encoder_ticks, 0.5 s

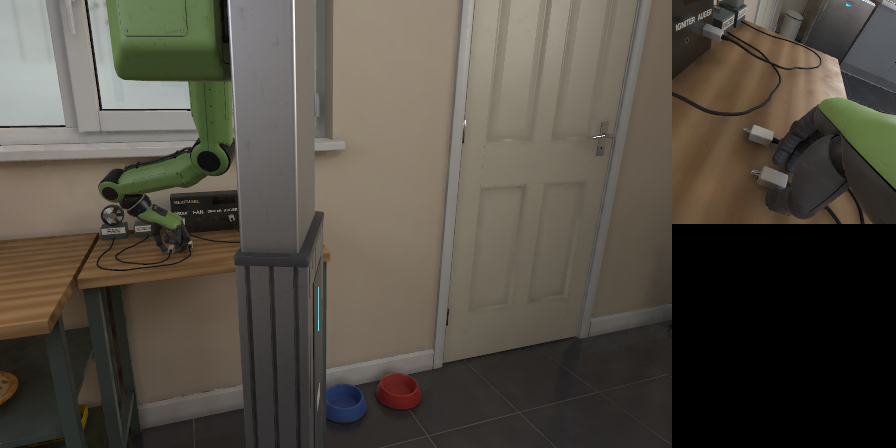R joints 0 21 75 -109 165, 279 -404 777, 5 -20 -98, -97 -23 0, 25, tips 15 27 124, 24 67 125, 6 67 126, -10 40 66. Torso joints 832. Base. Camera -244 736 1195, 6 -96 -28, -100 -6 1
2052,2286,2903,811,3921,25,15,27,124,24,67,125,6,67,126,-10,40,66,832,0,0,2048

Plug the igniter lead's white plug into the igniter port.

2058,2288,2890,817,3915,15,15,32,124,24,62,125,6,62,125,-10,40,66,832,0,0,2048
